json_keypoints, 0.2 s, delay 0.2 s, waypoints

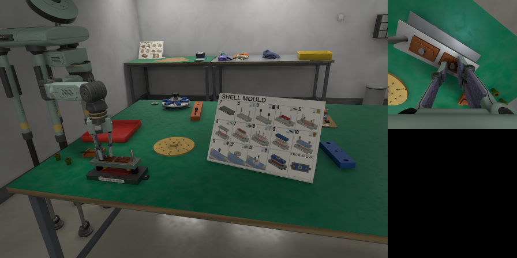R 652 -509 101, 1 0 -100, -87 -49 0, 22. Base. Camera 1212 -1293 552, -23 90 -38, 97 23 -5
{"arm": {"points": [651.2, -508.8, 220.7, 670.3, -499.1, 100.8, 633.6, -519.5, 100.6]}, "base": [0.0, 0.0, 0.000]}

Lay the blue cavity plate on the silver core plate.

{"arm": {"points": [654.7, -506.3, 263.2, 673.3, -496.9, 143.1, 636.2, -517.0, 143.2]}, "base": [0.0, -0.3, 0.000]}
